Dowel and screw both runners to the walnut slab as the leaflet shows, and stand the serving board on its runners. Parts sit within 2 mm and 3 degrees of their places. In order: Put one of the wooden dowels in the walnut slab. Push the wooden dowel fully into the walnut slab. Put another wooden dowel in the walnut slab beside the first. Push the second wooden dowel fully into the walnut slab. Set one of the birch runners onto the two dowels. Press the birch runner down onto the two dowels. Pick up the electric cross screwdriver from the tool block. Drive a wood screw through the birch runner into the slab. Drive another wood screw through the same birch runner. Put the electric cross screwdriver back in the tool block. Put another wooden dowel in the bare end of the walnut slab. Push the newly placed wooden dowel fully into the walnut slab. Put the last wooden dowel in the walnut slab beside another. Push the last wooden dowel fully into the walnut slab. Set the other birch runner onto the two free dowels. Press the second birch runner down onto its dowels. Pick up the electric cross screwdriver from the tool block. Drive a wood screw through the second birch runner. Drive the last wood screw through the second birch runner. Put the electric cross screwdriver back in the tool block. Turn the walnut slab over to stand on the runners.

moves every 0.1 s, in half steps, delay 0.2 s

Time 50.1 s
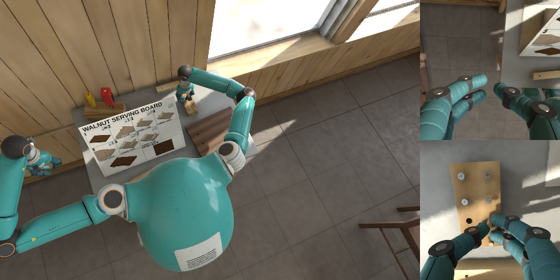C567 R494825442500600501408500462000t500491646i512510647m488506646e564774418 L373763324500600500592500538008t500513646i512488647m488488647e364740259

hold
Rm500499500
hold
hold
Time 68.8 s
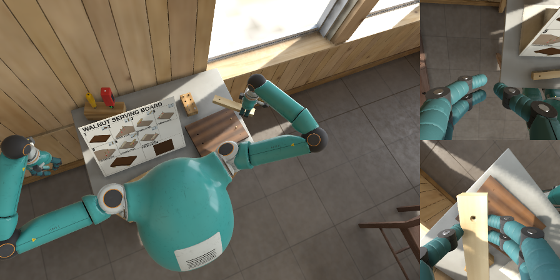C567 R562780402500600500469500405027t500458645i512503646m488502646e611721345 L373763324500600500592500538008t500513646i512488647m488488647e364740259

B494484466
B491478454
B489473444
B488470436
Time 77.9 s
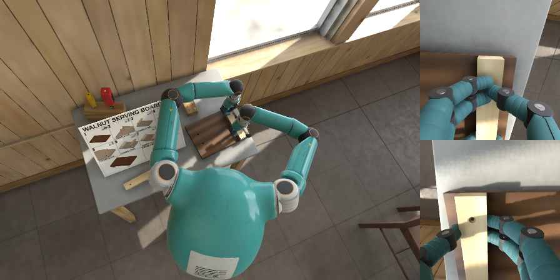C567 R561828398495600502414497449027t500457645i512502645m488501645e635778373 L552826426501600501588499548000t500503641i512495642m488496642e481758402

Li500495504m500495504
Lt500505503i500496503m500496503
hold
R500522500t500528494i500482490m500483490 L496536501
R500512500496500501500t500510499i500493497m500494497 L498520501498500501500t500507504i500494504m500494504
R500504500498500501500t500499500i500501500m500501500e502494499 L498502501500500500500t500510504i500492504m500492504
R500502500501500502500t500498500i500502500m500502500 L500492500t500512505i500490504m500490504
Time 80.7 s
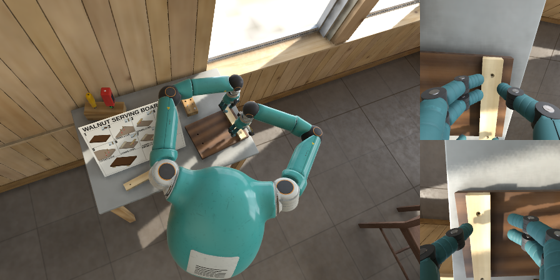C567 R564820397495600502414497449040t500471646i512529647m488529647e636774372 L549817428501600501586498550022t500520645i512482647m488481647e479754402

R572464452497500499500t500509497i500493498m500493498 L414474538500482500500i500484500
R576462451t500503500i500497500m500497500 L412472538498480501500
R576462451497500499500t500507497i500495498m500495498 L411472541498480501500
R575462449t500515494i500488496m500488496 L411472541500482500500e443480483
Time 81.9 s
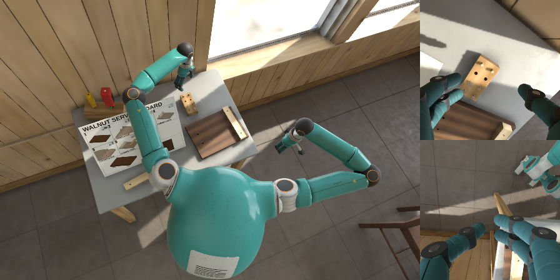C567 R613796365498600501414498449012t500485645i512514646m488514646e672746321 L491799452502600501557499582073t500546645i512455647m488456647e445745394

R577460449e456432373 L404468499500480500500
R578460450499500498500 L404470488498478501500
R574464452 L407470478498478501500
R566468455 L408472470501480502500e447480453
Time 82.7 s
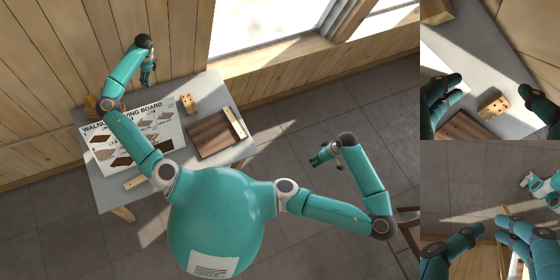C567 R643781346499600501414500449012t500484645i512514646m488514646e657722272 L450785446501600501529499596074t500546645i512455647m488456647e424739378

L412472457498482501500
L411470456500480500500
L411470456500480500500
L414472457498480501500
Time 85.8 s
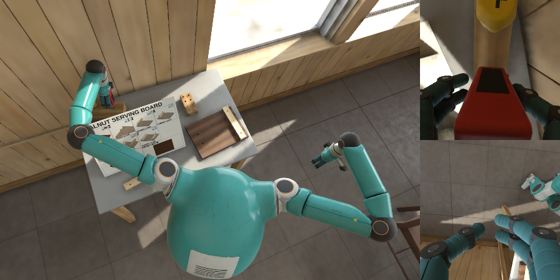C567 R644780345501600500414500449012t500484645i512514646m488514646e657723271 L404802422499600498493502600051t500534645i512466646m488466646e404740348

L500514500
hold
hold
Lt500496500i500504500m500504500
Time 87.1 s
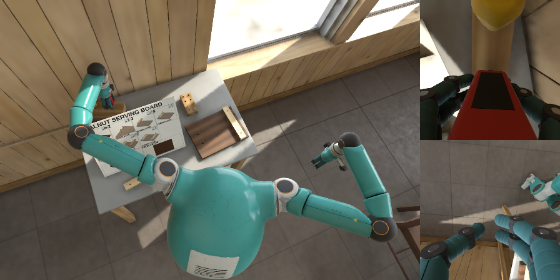C567 R644780345501600500414500449012t500484645i512514647m488514646e657723271 L404805422499600498493502600039t500529646i512473647m488473647e404741348

Lt500473490i500517494m500518494
Lt500464484i500525491m500526491
Lt500466484i500525491
Lt500466484i500526491m500526491
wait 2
L500478500
L500454500
L501434502
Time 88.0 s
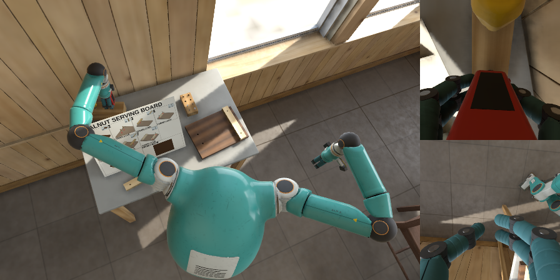C567 R644780345501600500414500449012t500484645i512514646m488514646e657723271 L404806422499600499493501600035t500527645i512474646m488474646e404741348

L501422502
L505420502
L513426506
L540440515
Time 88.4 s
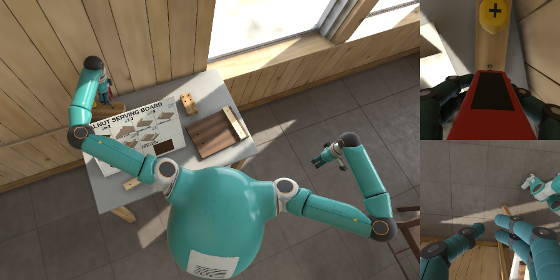C567 R644780345501600500414500449012t500484645i512514646m488514646e657723271 L404793422499600498493502600035t500527645i512474646m488474646e404740348

L565458525e519490536
L584476533
L596484535
L598490537499500498500
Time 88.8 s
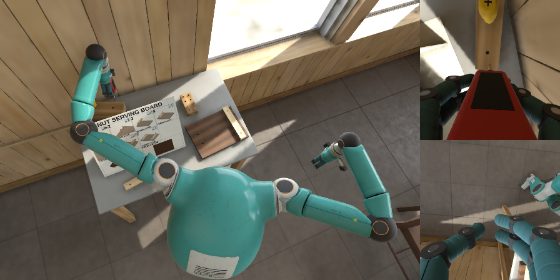C567 R644780345501600500414501449012t500484645i512514646m488514646e657723271 L410781425499600498493502600035t500527645i512474646m488474646e407738354

L597490537
L594490536
L596490535
L596490535e548490551
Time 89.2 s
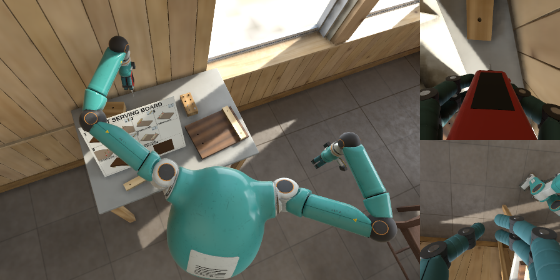C567 R644780345501600500414500449012t500484645i512514646m488514646e657724271 L431778433500600498493502600035t500527645i512474646m488474646e414737365

L598490535
L599494528502500499500
L601498521
L602500510
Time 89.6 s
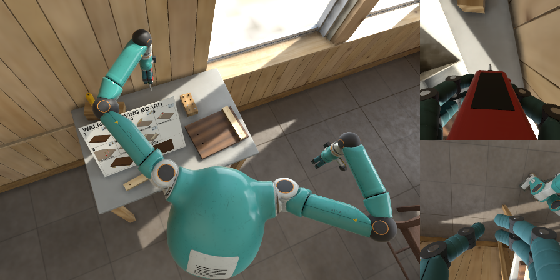C567 R644780345501600500414501449012t500484645i512514646m488514646e657723271 L454775442500600498493502600035t500527645i512474646m488474646e425736377

L602506499
L598512483
L595518470e530496517
L591522456
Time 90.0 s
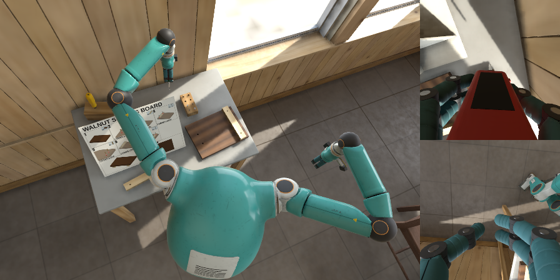C567 R644780345501600500414500449012t500484645i512514646m488514646e657723271 L477776445500600499493501600035t500527645i512474646m488474646e436736386

L584524450501500497500
L578528450
L567532456
L544534474
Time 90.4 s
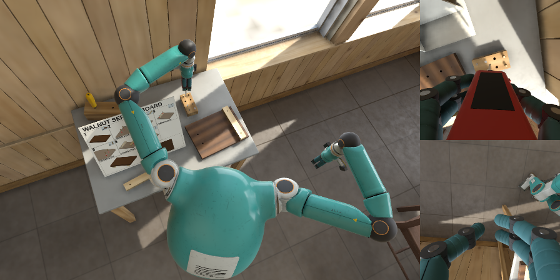C567 R644780345501600500414500449012t500484645i512514646m488514646e657723271 L497781436500600500493500600035t500527645i512474646m488474646e441736389

L517534489
L503520497
L500504500
hold
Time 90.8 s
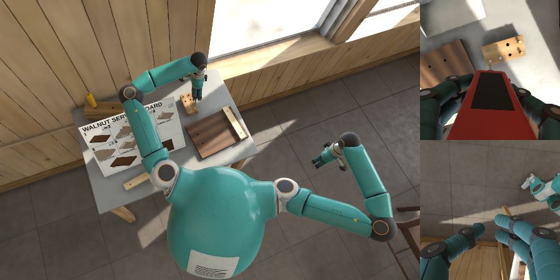C567 R644780345500600500414500449012t500484645i512514647m488514646e657723271 L507789430500600500493500600035t500527645i512474646m488474646e444738391

hold
L498514501
L498528501
L498526501
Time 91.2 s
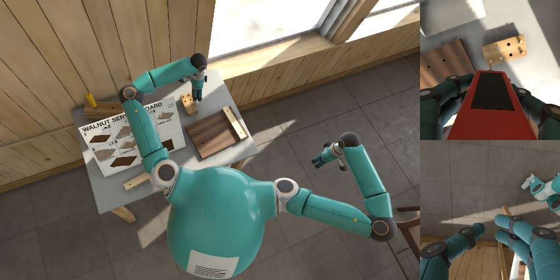C567 R644780345501600500414500449012t500484645i512514646m488514646e657723271 L507790430501600500493500600035t500527645i512474646m488474646e444739391

L500516500
L500512500
L500510500
L500510500
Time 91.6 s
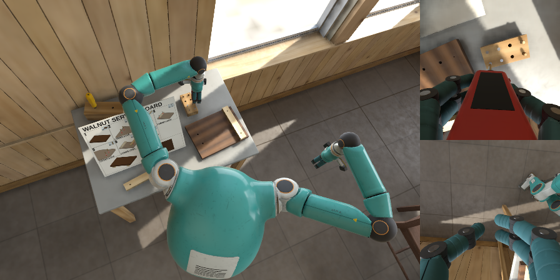C567 R644780345501600500414500449012t500484645i512514646m488514646e657723271 L507795430501600500493500600035t500527645i512474646m488474646e443741392

L500512500
L500514500t500467485i500526490
hold
hold
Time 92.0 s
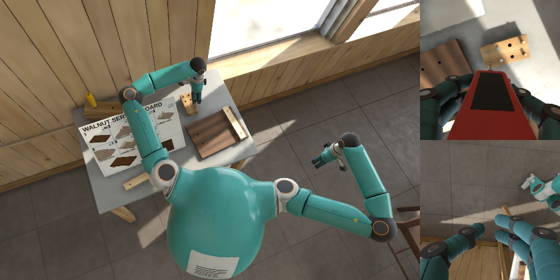C567 R644780345501600500414501449012t500484645i512514646m488514646e657723271 L507796430501600500493500600035t500527645i512474646m488474646e443741392

hold
hold
L497496499
L497484499e501488497
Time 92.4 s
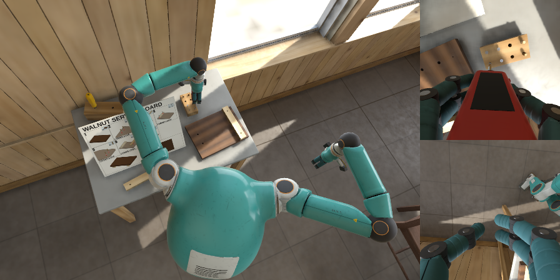C567 R644780345501600500414500449012t500484645i512514646m488514646e657723271 L507797430501600500493500600035t500527645i512474646m488474646e443742392

L500474500e503482497
L502472499
L502482499
L500492500
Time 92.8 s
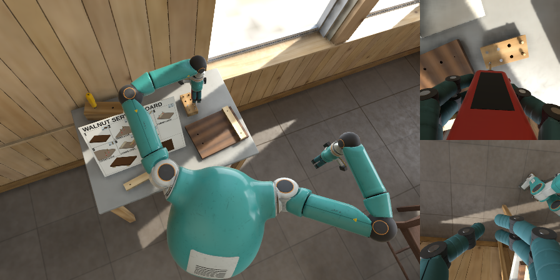C567 R644780345501600500414501449012t500484645i512514646m488514646e657723271 L507793430501600500493500600035t500527645i512474646m488474646e443740391

hold
hold
L500480500
L500462500
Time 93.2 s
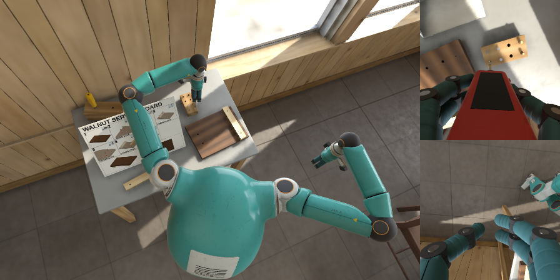C567 R644780345501600500414500449012t500484645i512514646m488514646e657723271 L507792430500600500493500600035t500527645i512474646m488474646e443739391

L506452500
L514454497501500502500
L533460497
L557470498
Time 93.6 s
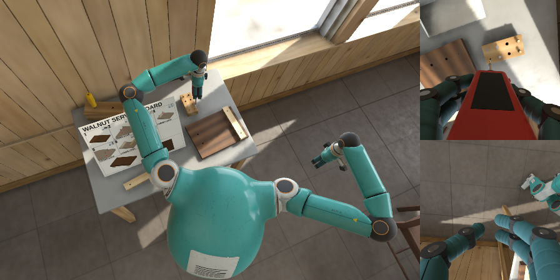C567 R644780345501600500414500449012t500484645i512514646m488514646e657723271 L508784430501600500493500600035t500527645i512474646m488474646e444736391

L580482498
L599492496
L607496495
L605496496
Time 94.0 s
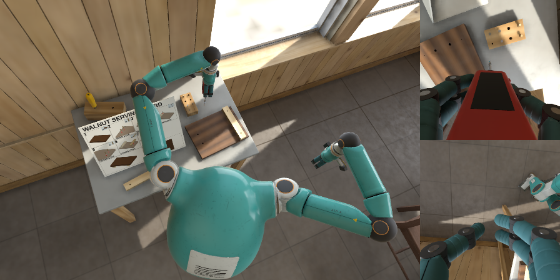C567 R644780345501600500414501449012t500484645i512514647m488514646e657723271 L522779430500600500493500600035t500527645i512474646m488474646e455733394

L600498495e591490503
L590502495
L558516496
L525528499
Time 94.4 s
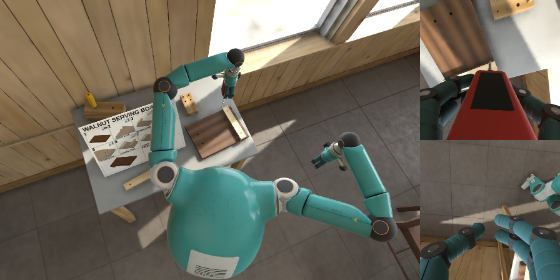C567 R644780345501600500414500449012t500484645i512514646m488514646e657723271 L545779429499600500493500600035t500527645i512474646m488474646e476732397

L504522501
L500506500
hold
hold
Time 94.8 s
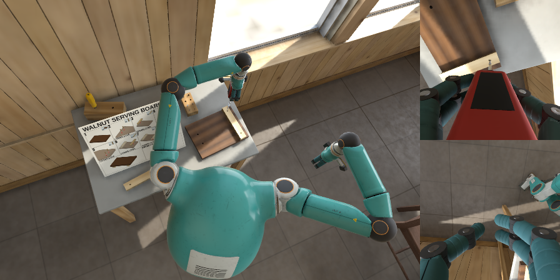C567 R644780345501600500414500449012t500484645i512514646m488514646e657724271 L550783429500600500493500600035t500527645i512474646m488474646e483734398

L500508500
L501520497
L501522497
L500520500
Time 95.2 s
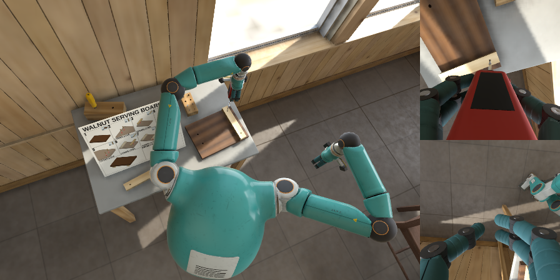C567 R644780345501600500414500449012t500484645i512514646m488514646e657723271 L551785429500600500493500600035t500527645i512474646m488474646e483734398

L500522500
L500526500
L500524500
L500518500
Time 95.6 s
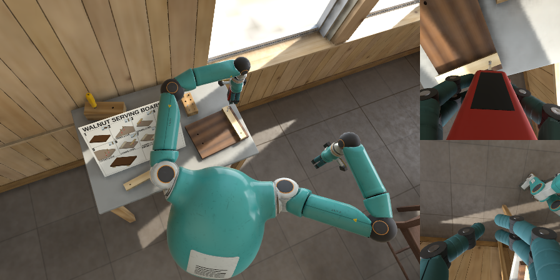C567 R644780345501600500414500449012t500484645i512514646m488514646e657724271 L551790428500600500493500600035t500527645i512474646m488474646e482737399

hold
hold
hold
hold
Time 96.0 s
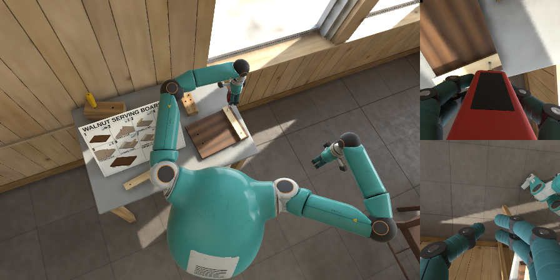C567 R644780345501600500414501449012t500484645i512514646m488514646e657723271 L551793428500600500493500600035t500527645i512474646m488474646e482739399

hold
hold
L500506500
L500512500
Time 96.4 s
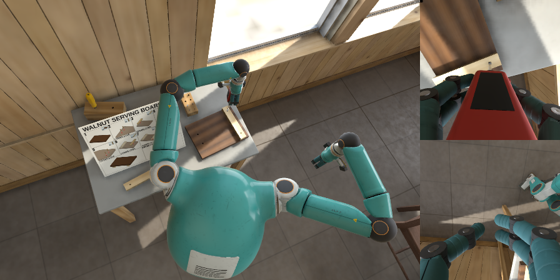C567 R644780345501600500414500449012t500484645i512514647m488514646e657723271 L551793429500600500493500600035t500527645i512474646m488474646e482739399

L498518501
L498524501
L498528501
L498530501
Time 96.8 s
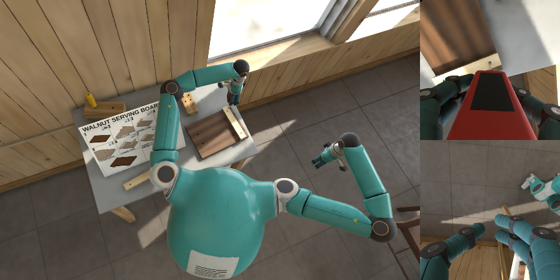C567 R644780345501600500414501449012t500484645i512514646m488514646e657723271 L551793428500600501493499600035t500527645i512474646m488474646e482739399

L498532501
L498534501
hold
L498534501498502501500
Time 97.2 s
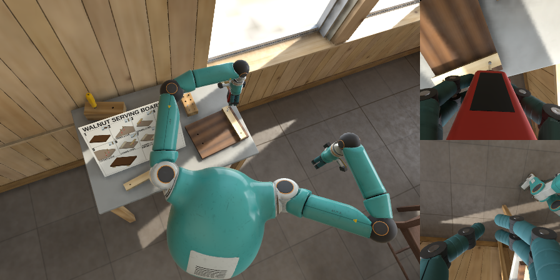C567 R644780345501600500414501449012t500484645i512514646m488514646e657723271 L551794428500600501492499600035t500526645i512474646m488474646e482739399

L499536503
hold
hold
hold
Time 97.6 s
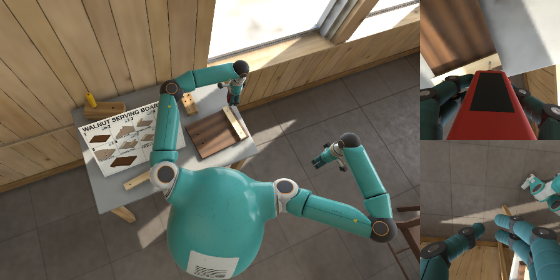C567 R644780345501600500414501449012t500484645i512514647m488514646e657723271 L551794428500600501493499600035t500526645i512474646m488474646e482739399

L498534501
L498534501
L499534503
L499534503
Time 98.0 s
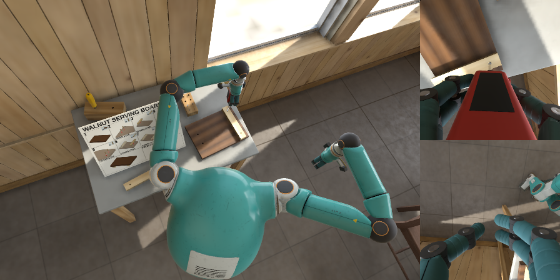C567 R644780345501600500414501449012t500484645i512514646m488514646e657723271 L551794428500600501492499600035t500526645i512474646m488474646e482740399

L498536501
hold
hold
L499534503
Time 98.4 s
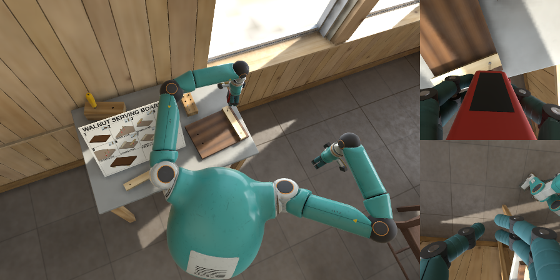C567 R644780345501600500414501449012t500484645i512514647m488514646e657723271 L551795428500600501492499600035t500526645i512474646m488474646e482740399

L499534503
L498536501
hold
hold
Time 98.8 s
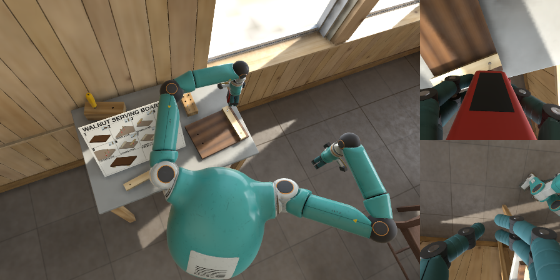C567 R644780345501600500414501449012t500484645i512514646m488514646e657723271 L551795428500600501492499600035t500526645i512474646m488474646e482740400

L499536503
hold
hold
hold
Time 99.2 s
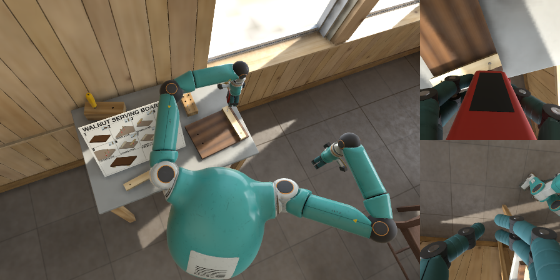C567 R644780345501600500414501449012t500484645i512514646m488514646e657723271 L551795428500600501492499600035t500526645i512474646m488474646e482740400

L498536501
hold
hold
L499536503
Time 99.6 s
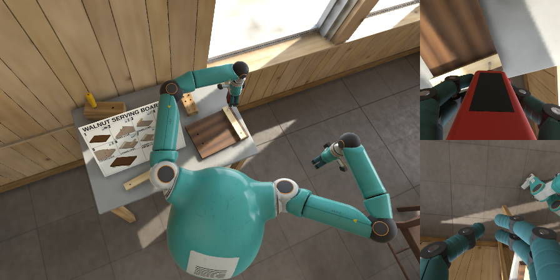C567 R644780345501600500414501449012t500484645i512514646m488514646e657723271 L551796428500600501492499600035t500526645i512474646m488474646e482740400

hold
hold
L498536501
hold
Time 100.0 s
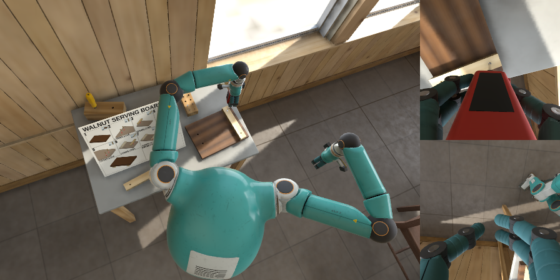C567 R644780345501600500414501449012t500484645i512514646m488514646e657723271 L551796428500600501492499600035t500526645i512474646m488474646e482741400

L498536501
hold
hold
L499536503
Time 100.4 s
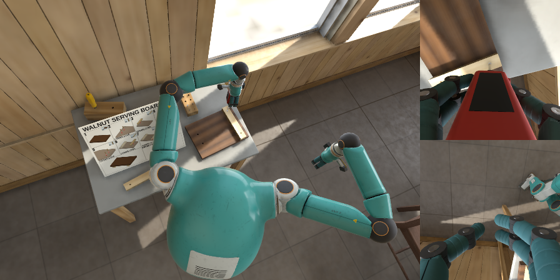C567 R644780345501600500414501449012t500484645i512514646m488514646e657723271 L551797428500600501492499600035t500526645i512474646m488474646e482741400

hold
L498536501
hold
hold
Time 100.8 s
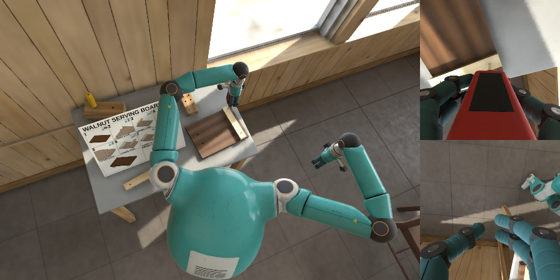C567 R644780345501600500414501449012t500484645i512514646m488514646e657723271 L551797428500600501491499600035t500526645i512474646m488474646e482741400

L498536501
hold
hold
hold
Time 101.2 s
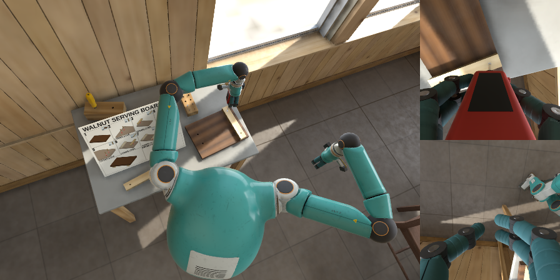C567 R644780345501600500414501449012t500484645i512514646m488514646e657723271 L551797428500600501491499600035t500526645i512473646m488474646e482741400

L500514500
L498492501
L488466502
L472444504
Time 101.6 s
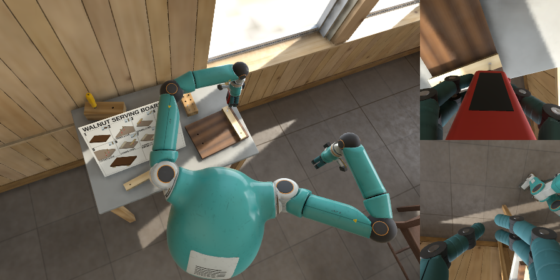C567 R644780345501600500414500449012t500484645i512514647m488514646e657724271 L551797428500600501491499600035t500526645i512474646m488474646e482741400

L441454509
L416476516
L403490520
L401494519
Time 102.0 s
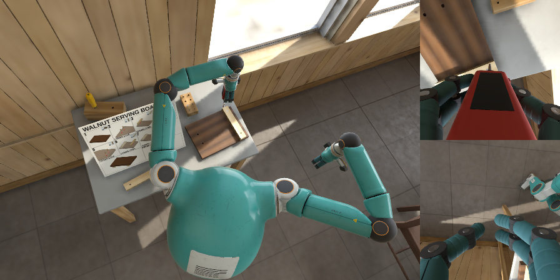C567 R644780345500600500414500449012t500484645i512514646m488514646e657724271 L544789430500600501493499600035t500526645i512474646m488474646e476737399

L401496519498500501500i500525492
L402494518
L406498517
L414504516499500503500
